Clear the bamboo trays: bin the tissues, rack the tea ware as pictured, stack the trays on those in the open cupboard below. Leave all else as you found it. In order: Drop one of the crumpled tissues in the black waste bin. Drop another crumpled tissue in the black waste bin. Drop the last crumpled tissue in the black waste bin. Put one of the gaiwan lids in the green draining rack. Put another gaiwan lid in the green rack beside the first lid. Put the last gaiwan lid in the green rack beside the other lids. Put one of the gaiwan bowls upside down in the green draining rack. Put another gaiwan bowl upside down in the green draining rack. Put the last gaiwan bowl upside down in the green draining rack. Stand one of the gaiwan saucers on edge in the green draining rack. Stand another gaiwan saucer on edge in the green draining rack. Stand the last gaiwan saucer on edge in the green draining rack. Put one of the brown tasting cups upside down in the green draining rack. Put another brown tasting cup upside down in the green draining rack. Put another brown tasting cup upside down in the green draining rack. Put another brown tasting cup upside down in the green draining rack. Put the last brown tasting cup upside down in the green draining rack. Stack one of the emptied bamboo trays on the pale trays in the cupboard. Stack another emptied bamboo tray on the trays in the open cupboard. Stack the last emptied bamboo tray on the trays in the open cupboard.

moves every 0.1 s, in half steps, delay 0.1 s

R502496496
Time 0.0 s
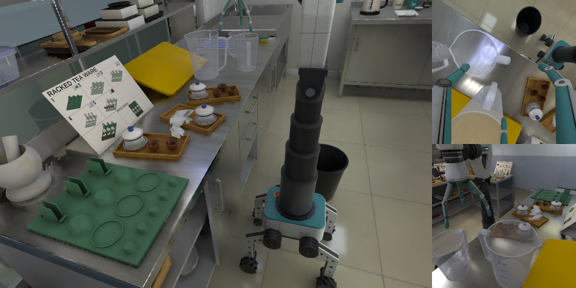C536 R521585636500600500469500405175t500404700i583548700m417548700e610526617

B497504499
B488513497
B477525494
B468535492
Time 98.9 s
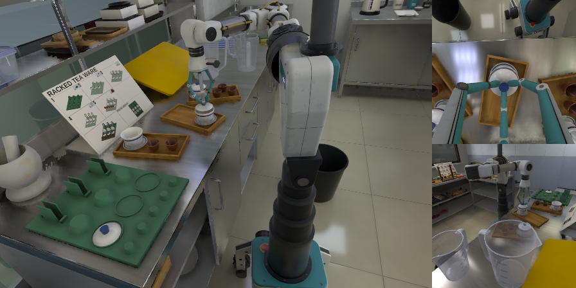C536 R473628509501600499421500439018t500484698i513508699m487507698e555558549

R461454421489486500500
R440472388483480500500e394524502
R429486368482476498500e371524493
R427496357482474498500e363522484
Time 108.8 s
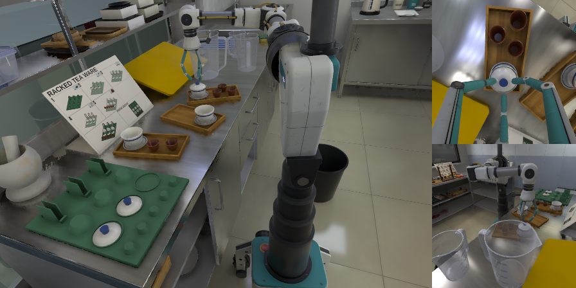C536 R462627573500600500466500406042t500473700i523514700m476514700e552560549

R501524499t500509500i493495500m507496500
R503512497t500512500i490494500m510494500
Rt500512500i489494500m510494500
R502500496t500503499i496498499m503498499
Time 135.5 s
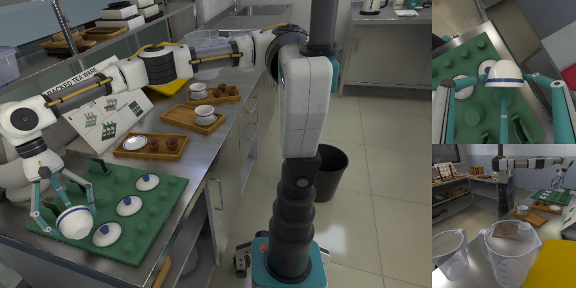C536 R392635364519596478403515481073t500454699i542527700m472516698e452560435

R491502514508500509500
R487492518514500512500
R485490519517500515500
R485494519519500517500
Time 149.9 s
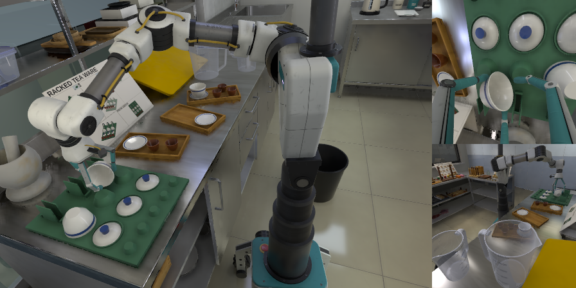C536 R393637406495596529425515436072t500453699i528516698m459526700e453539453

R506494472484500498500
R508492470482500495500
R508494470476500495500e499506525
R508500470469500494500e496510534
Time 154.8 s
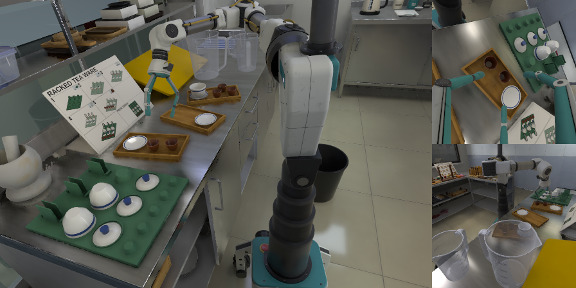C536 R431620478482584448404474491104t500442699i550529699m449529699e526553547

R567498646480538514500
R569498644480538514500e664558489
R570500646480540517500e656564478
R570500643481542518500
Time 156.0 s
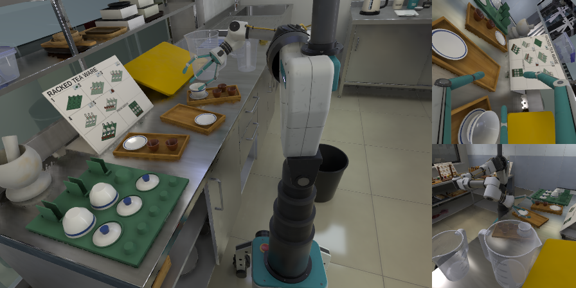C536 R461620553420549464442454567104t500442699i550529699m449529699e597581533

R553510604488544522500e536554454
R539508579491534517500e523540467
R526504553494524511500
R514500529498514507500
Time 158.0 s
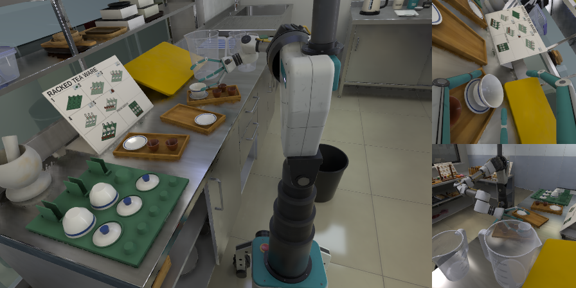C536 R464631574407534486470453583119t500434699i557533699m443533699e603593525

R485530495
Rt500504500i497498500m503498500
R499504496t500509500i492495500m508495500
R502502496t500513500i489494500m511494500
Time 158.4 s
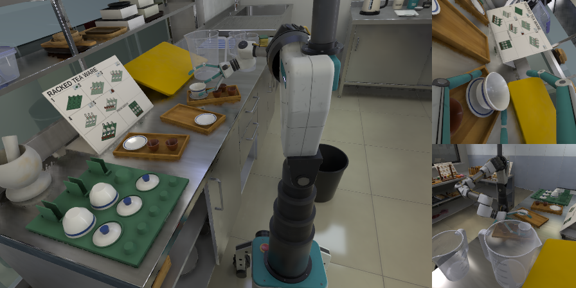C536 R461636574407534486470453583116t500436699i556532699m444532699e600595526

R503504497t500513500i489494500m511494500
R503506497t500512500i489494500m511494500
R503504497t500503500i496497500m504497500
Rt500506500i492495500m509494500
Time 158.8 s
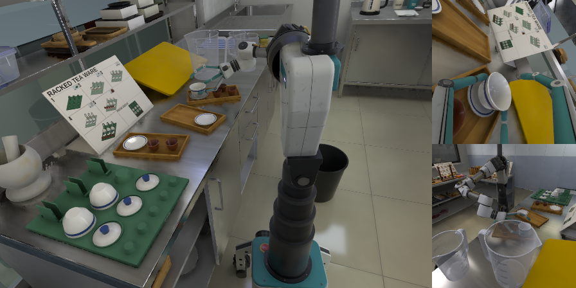C536 R461637573407534486470453583087t500450699i542524699m456527699e600596526

Rt500510499i489493499m513490499
Rt500511499i489494499
Rt500515498i489494498m515487498
Rt500515499m515485498
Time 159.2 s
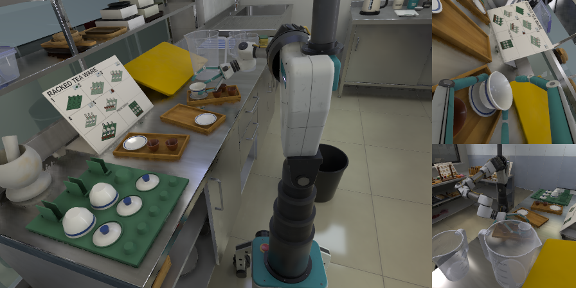C536 R461637573407534486470453583076t500452699i531518699m459527699e600596526

R501482499t500513499i497498499m513485498
R501460499t500509500i504502501m509486499
R497432489499496496500t500510499i503502501m510485498
R488410473500490489500t500511499i501501500m510484498
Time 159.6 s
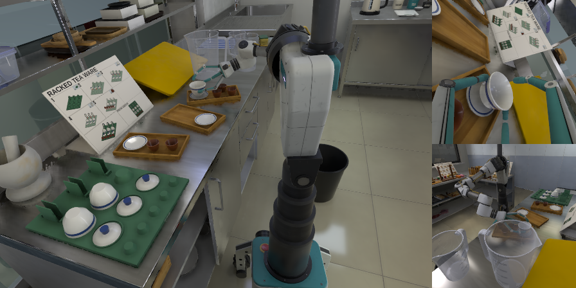C536 R462634574407534486470453583074t500453699i528516698m459527699e600595526

R472408444500478477500m511485498e475430543
R451426411502464465500
R433450381502454453500
R422468364504452446500
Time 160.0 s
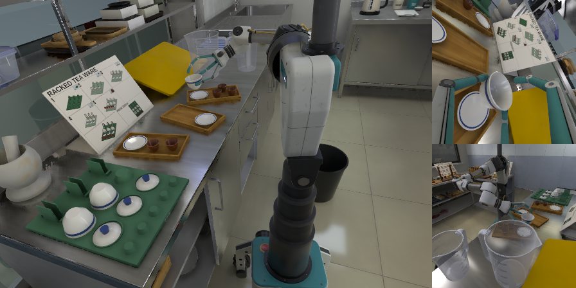C536 R457622563415547474453458578074t500452699i528516698m458527699e598584531

R420478355507452444500e368420573
R423482350510456446500e356434563
R424484348511460448500e343440553
R427486346512464449500e336444540
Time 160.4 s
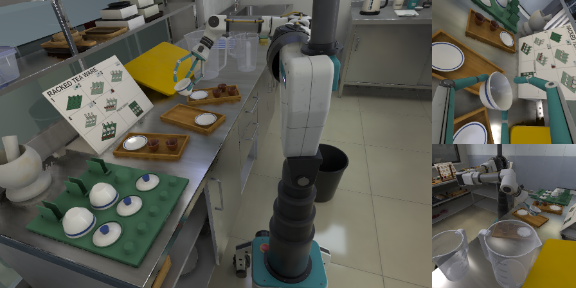C536 R446620539443570457424475560073t500452699i528516698m458527699e579570543

R430488343515468452500
R433490343518470455500
R436494340518474458500
R439496337521478461500
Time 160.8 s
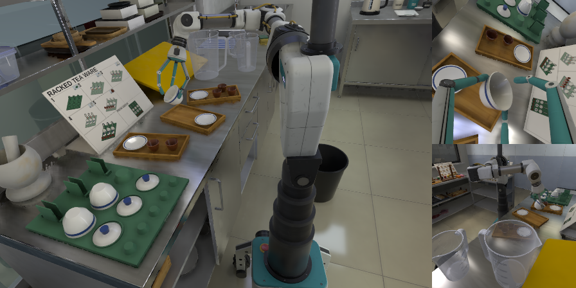C536 R436620513474586456410494542073t500453699i528516698m458527699e551560549

R440498336522482462500e311444462
R443500336526486464500m510484498e307440443
R446502336529488467500
R449506333532492472500
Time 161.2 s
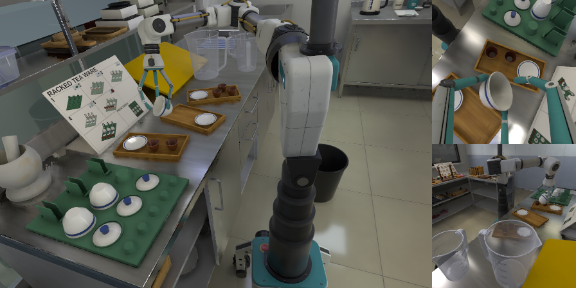C536 R427621487498594467406510533074t500452699i528516698m458526699e518551544

R451510331534494475500e321456386
R454510331537498478500e330458366
R459512329539500480500e338464345
R460514328540504484500e348472324
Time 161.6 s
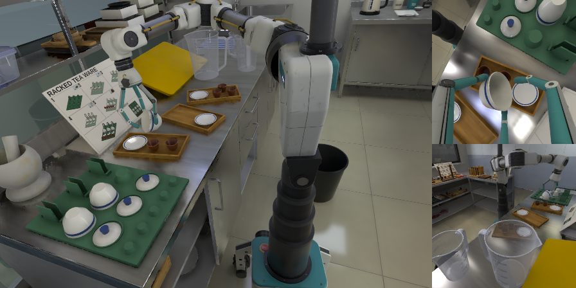C536 R419623460514598486407518533074t500452699i528516698m457526699e487542526

R464516335540504487500e370484317
R469516352538506491500e394488319
R477514381533504494500
R486508413524504496500
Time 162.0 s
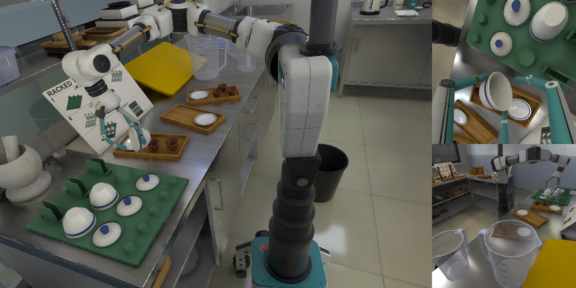C536 R414626436523597508410518540074t500452699i528516698m458526699e464538496

R493504446516502499500
hold
hold
hold
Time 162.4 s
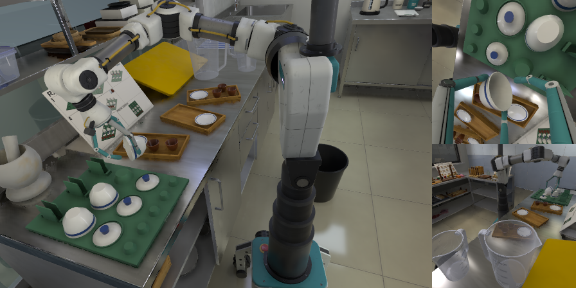C536 R412627427524596517411515542074t500452699i528516698m458526699e457538480

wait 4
R503498497
hold
hold
R503514497
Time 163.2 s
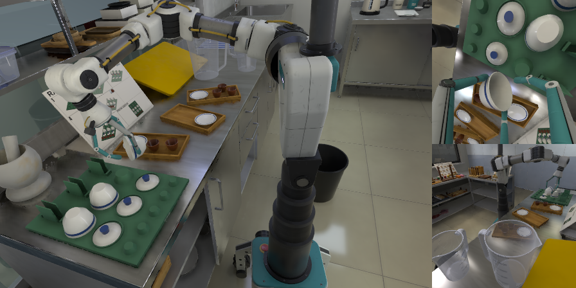C536 R412627427524596517410515542074t500452699i528516698m458526699e457538480

R500528494
R499544493
R497548491
R499544493
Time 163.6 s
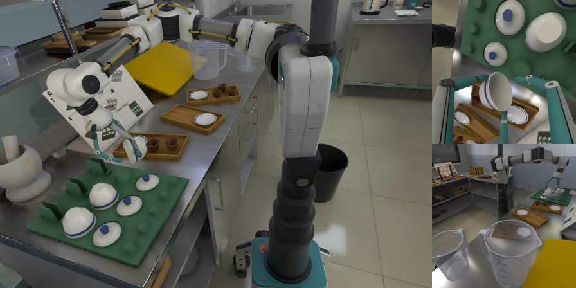C536 R412631427524596517411515542074t500452699i528516698m458526699e457541480

R499534493
R493518490498500504500
R488504484494500511500
R479494481490500515500
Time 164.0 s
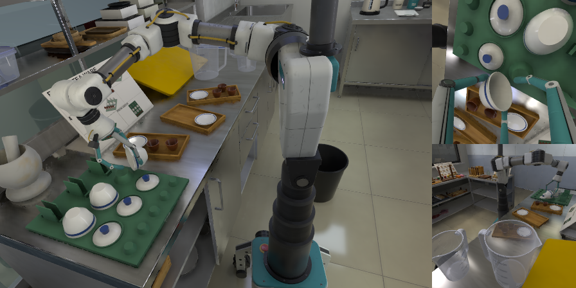C536 R411638426524596517410515542074t500452699i528516698m458526699e456545478

R479492481487500518500e507492519
R478496483484500521500
R479502484482500525500
R481508485480502528500
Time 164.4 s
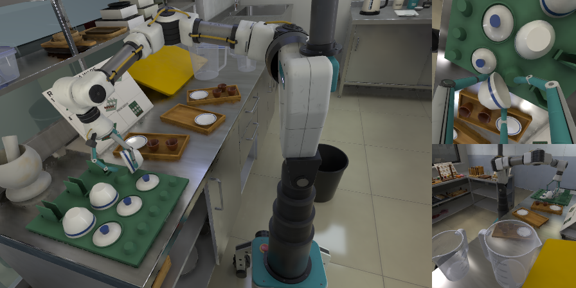C536 R407637423514598510409509541074t500452699i528516698m456525699e457544481

R482510484480500528500m513487498
R483514483483500522500
R483518483490500515500
R485522484
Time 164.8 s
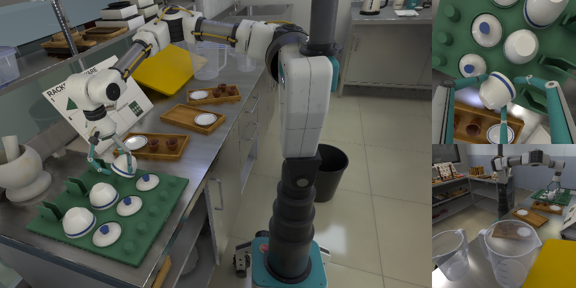C536 R402639420499600499409500541074t500453699i528516698m456525699e459544489

R488526487498500504500
R490528490
R493526493
R496518496
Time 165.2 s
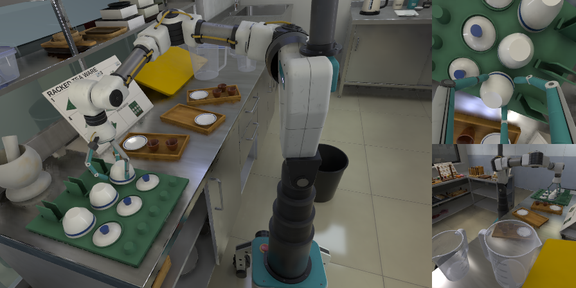C536 R399644417496600497409498541072t500453699i528516698m458525699e459547489

R499508496500500500500t500508499m509490499
Rt500503500m503497500
Rt500500501m500501500
Rt500499500i501501500m499501500
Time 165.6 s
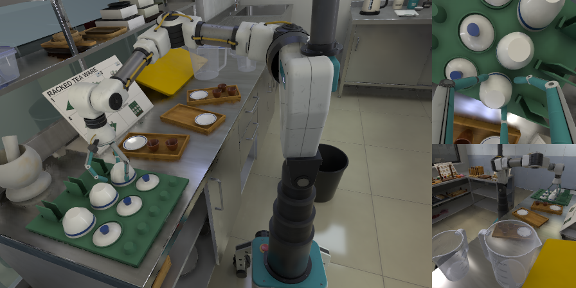C536 R399645417496600497409498541073t500453699i528516698m457525699e458549488

Rt500499500i502501500m499501500
Rt500498500i503502500m499500500
Rt500495500i507504500m496502500
Rt500489500i517509501m491504500
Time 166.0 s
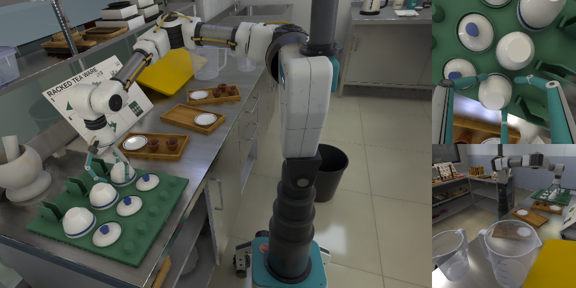C536 R399646417496600497409498541078t500450699i530518698m455527699e458549488

Rt500491500i517509502
Rt500497500m497501500
Rt500503500m502498500
Rt500503500m504497500
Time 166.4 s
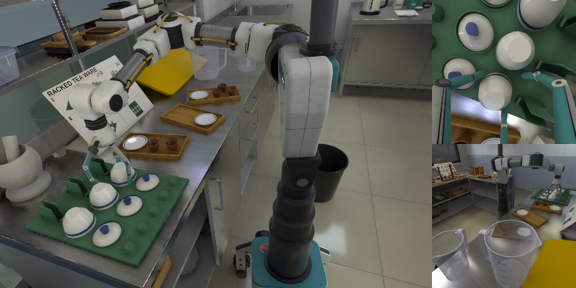C536 R399646417496600497409498541104t500440699i547527699m447531699e458549488

Ri501501500
hold
hold
R501474499e501484499
R501448499
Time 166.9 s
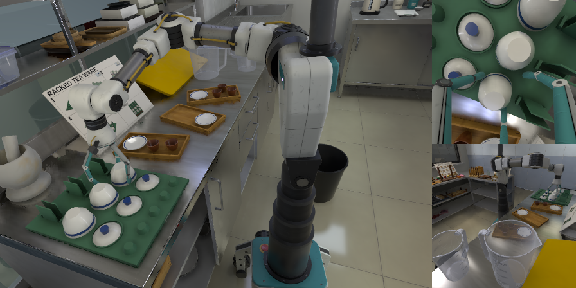C536 R399646417496600497409498541100t500443699i549528700m451528699e458549488

R501414499
R501400507t500498500i502501500m498501501
R502410548501494499500t500494500i506503500m494503501
R504438593503490497500e537474564
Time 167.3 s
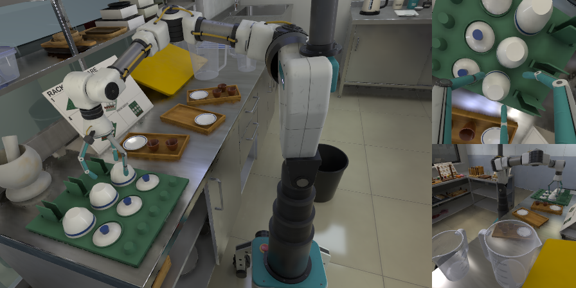C536 R399635417496600497409497541101t500443699i549528700m451528699e459543489

R504468637503486497500m497502500e548488587
R506488657503484497500i501501500e553496593
R508504664504482496500
R508512664504482496500
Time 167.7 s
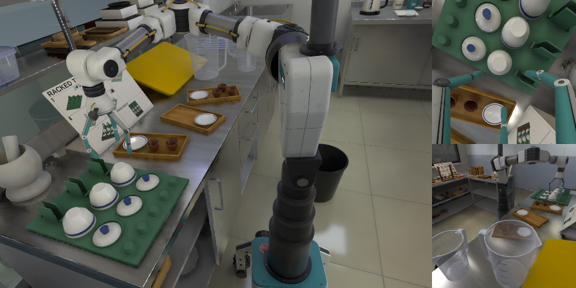C536 R399627436497600498406498535112t500438699i554531700m446531700e467539501

R508520650504482496500
R508524633503484497500e544520560
R506520602503488497500
R504514571
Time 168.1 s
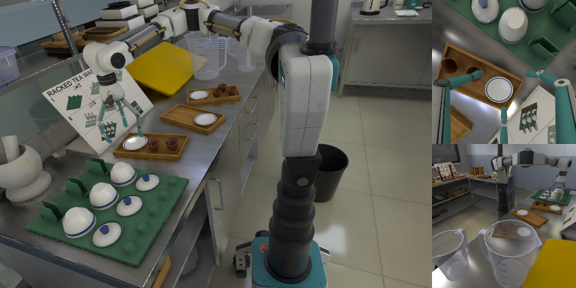C536 R400631463499600499403500525112t500438699i554531700m446531700e476543515

R503506538503496500500
hold
R503500503
hold
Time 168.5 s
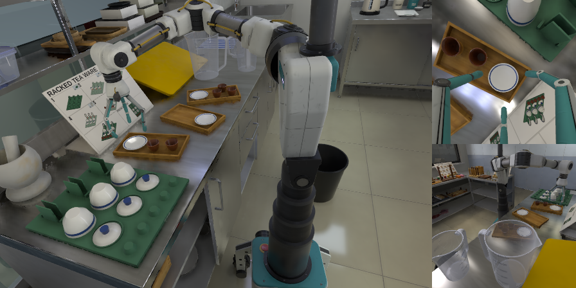C536 R400633472500600500402500522112t500438699i554531700m446531700e479544519

hold
R501520499500502500500t500502500i498499500m502499500
R503544500t500507500i492495500m508496500
R503566500501504499500t500502500i498499500m501499500
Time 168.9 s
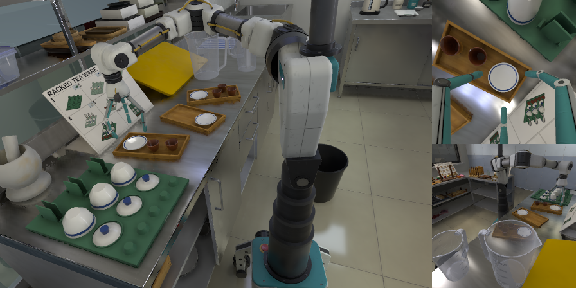C536 R400634472500600500402500522110t500439699i553531700m447531700e479544519

R503572500t500499500i501501500
R503564497500502500500
R503552497i502501500
R501530499e496516498
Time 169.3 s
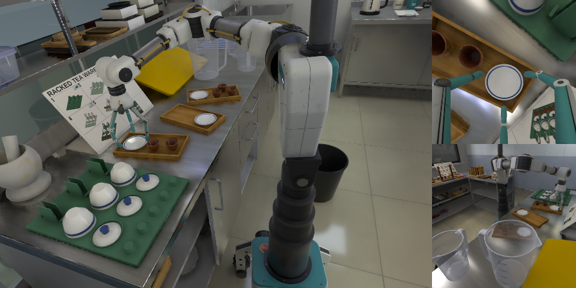C536 R401646473501600500403501523108t500439699i552531700m447530700e477550518

Rt500503500i498499500m502499500e499502499
R502502496t500509500i493496500m507496500
R503498497500498500500t500511500i490494500m510495500
Rt500504500i495497500m506497500
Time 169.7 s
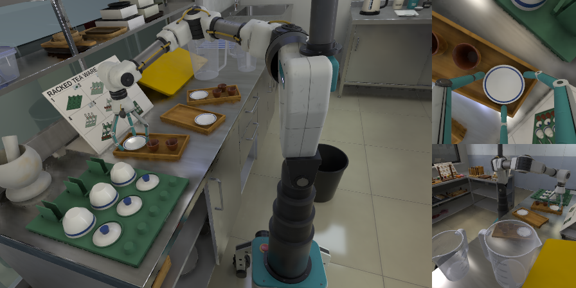C536 R401649473500600500403500523099t500445699i549528700m451528700e477551518

R501498499t500506500i491494500m508496500
R501498499500498500500t500509499i487492499m512493499
hold
Rm511493499
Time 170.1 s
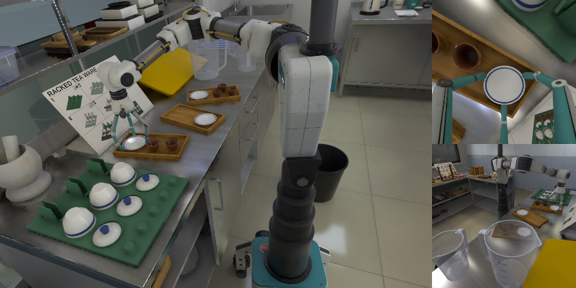C536 R401649473501600500402501522094t500447699i547528700m454527700e477551518

Ri488492499
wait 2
R503478497t500511500i485491499m514492499
R503454497t500512500i484490499m514491499
R499424493499498501500m515491498
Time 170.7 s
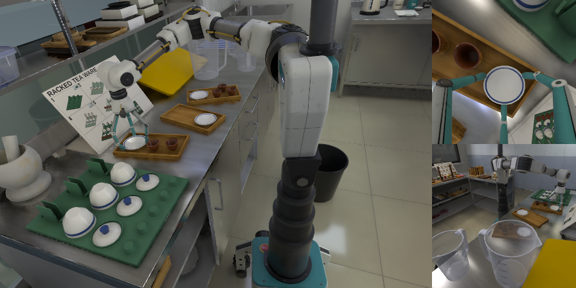C536 R401648473501600500402501522088t500451699i545525700m456525700e477551518

R496410482493494504500t500516498i481490497m519490497
R481410454480486508500t500517498i484491497m517491497
R476430440474484511500t500500501i500501501m499501502
R478458451480488508500t500497502i503502503m497502503
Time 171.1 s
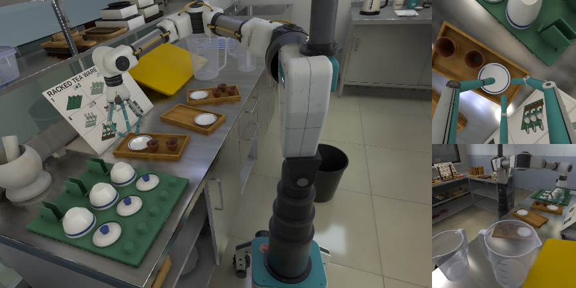C536 R399634468498600494402499517037t500472697i520511696m480511696e479546519

Rt500501502i500500503m500500503e501496499
R499494490496498501500t500504500i497498500m504498500
Rt500505500i495498500m505497500
Rt500505500i495498500m505497500
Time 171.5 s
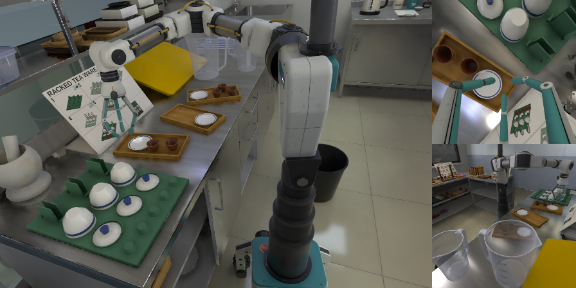C536 R396631463496599487401497514041t500470699i522513699m478513700e479546519

Ri496498500
Rt500505500i496497500m505497500
Rt500505500i496497500m505497500
Rt500505500i496497500m505497500
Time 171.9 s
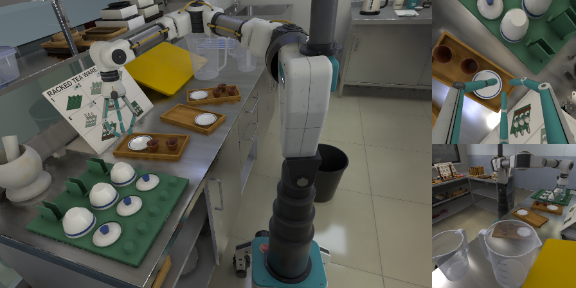C536 R397631463496599486401497513029t500476699i517510699m483509700e479546519

Rt500505500i496498500m505497500
Rt500505500i496498500m505497500
Rt500505500i496498500m505497500
Rt500505500i496498500m505497500
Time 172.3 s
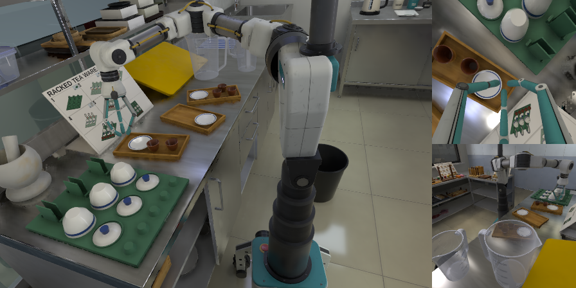C536 R397631463495599486401497513016t500483699i512507699m490506700e479546519

Rt500505500i496498500m505497500
Rt500505500i496498500m505497500
Rt500505500i496497500m504498500
Rt500505500i496497500
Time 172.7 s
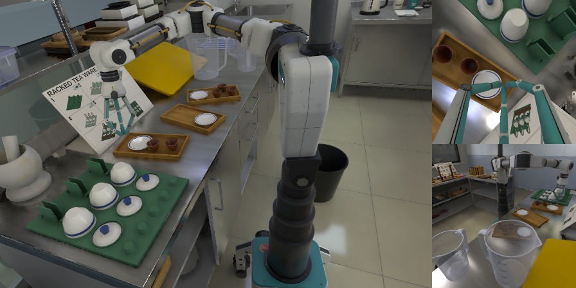C536 R397631463495599486401497513003t500489699i508505699m496502700e479546519

R507496502503500500500t500496500i504502500m492505500
R518494510507500499500t500490500i510506500m488507500
R532494522513498496500t500484500i514509500m484509500
R546500531517496495500t500483500i516509500m484509500
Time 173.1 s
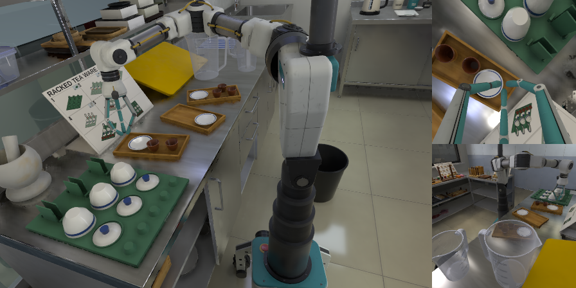C536 R398631465496599488401497513018t500484700i513507700m487507700e479546519

R549506534519496493500t500483500i515509500m484509500
R543512528517498495500t500483500i515509500m484509500
R531508520513498496500t500483500i515509500m484509500
R518506510t500483500i516509500m485509500
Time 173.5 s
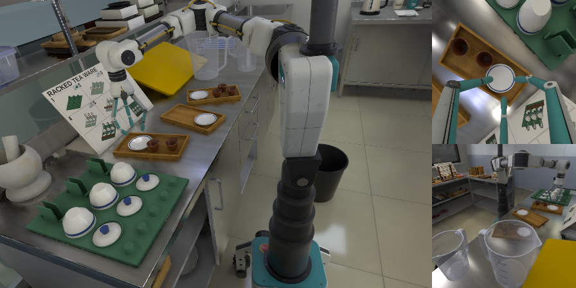C536 R405632471499600498401499512063t500461700i532519700m467519700e482545522

Rt500483500i516509500m485509500
Rt500484500i515509500m485509500
Rm490506499
hold
